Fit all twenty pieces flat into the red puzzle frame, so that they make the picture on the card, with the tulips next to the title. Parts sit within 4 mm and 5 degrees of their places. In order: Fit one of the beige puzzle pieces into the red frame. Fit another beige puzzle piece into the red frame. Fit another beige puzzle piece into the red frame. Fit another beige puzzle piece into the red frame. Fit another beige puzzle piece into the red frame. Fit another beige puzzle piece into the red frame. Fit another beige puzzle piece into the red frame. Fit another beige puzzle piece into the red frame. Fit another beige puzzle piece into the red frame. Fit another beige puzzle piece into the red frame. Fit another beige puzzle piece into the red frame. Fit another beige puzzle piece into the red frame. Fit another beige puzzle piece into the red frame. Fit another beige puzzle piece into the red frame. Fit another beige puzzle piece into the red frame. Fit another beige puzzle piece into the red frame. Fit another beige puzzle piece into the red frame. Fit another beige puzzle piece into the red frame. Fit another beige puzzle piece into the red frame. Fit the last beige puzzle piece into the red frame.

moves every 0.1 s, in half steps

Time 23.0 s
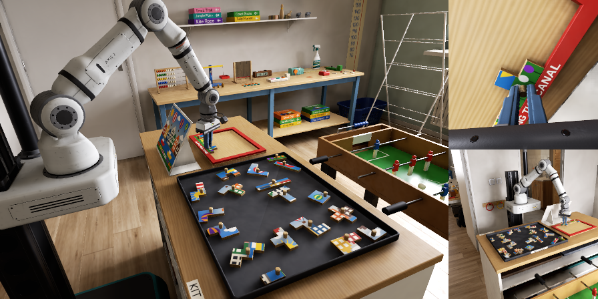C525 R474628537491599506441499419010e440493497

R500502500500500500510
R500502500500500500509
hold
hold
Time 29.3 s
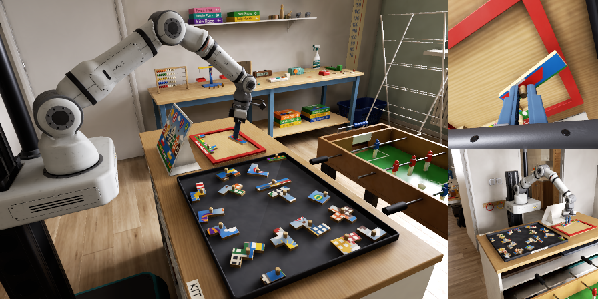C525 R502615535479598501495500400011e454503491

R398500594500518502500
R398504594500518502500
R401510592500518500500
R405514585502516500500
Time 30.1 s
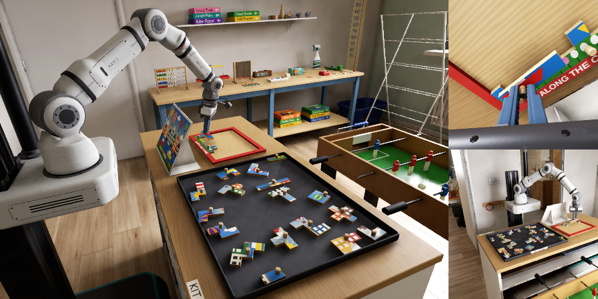C525 R471620563479598505477500403011e438500507

R493504505500502500500
R498500502
hold
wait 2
R500502500
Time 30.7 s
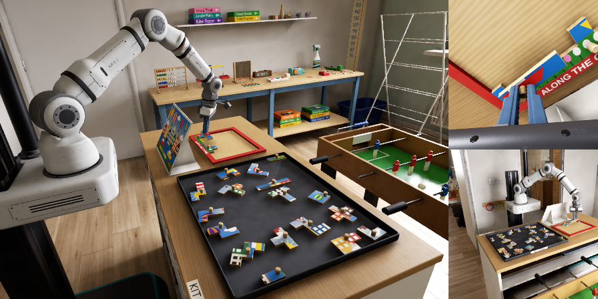C525 R471620564479598505476500403011e437501508

R500506500
R500510500
R500512500
R500512500
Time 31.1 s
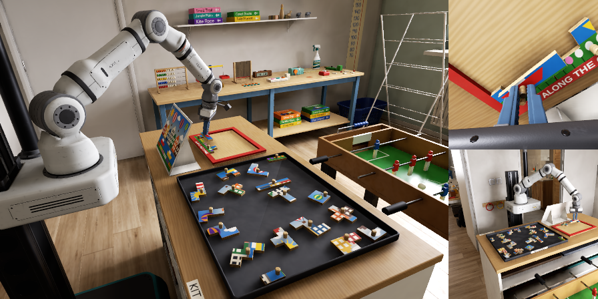C525 R471622564479598505476500403011e438502508

R500512500
R500510500
R500510500
R500510500
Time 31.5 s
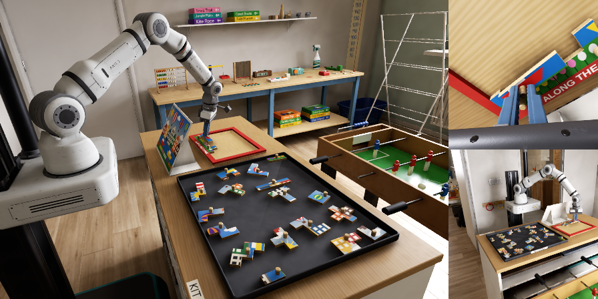C525 R471624564479598505476500403011e438503509

R500508500
R500506500
R500506500
R500506500
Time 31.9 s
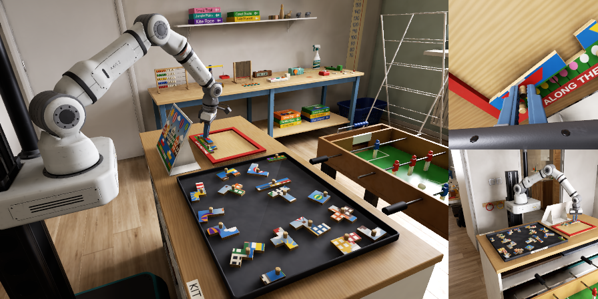C525 R471626564479598505476500403011e439504509

R498506500
R498506500
R498508500
R498506500
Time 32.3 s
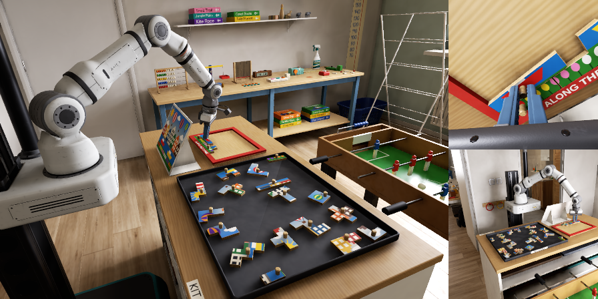C525 R470627564479598505476500403011e439505510

hold
hold
hold
R502500500500500500510
R500500500500500500509
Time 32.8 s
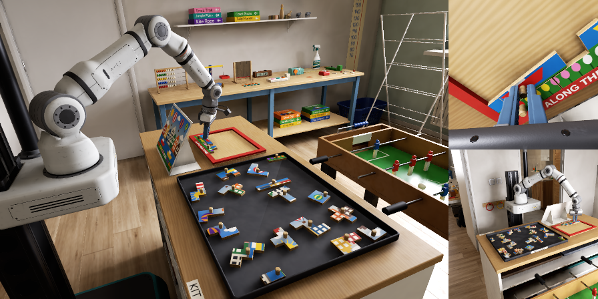C525 R470628564479598505476500403011e439505510

hold
hold
R500498500
R500494500
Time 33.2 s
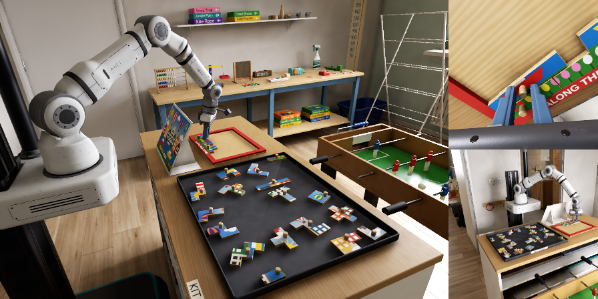C525 R470627564479598505476500403020e439505510

R500486500
R500476498
R501468496
R508466487500506500500
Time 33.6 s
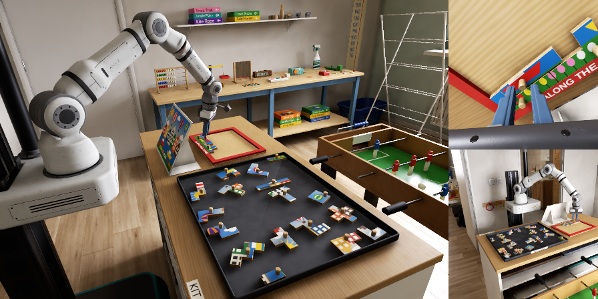C525 R471622564479598505476500403020e438503509

R516466472500512498509
R531474445499524496500
R548480421497534496500
R561490399497544496500
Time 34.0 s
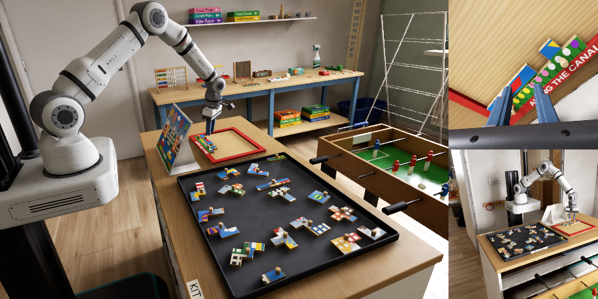C525 R478618551482598508458500409029e439496501

R569496386495548495500
R571498380495552495500
R573500379495552495500
R572500377493552495500
